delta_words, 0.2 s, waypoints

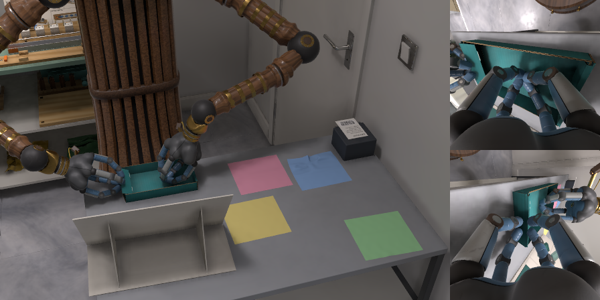R -365 1256 1405, 82 53 21, 54 -60 -59, 20, tips 0 -20 179, 20 0 179, 1 20 178, -20 -1 179. L -205 1279 1450, -46 88 -12, 42 34 84, 0, tips 0 6 172, 13 0 177, 3 -12 177, -10 -5 174. Base. Camera 1296, 0 62 78, 100 1 0

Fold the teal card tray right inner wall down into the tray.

R right 1 down 10 tipleft 1 close 15i491493496m492492497r503505499 L left 36 up 26 near 11 tipnear 2 tipleft 10t500499499i486500490m497514490r509505494 B500500500
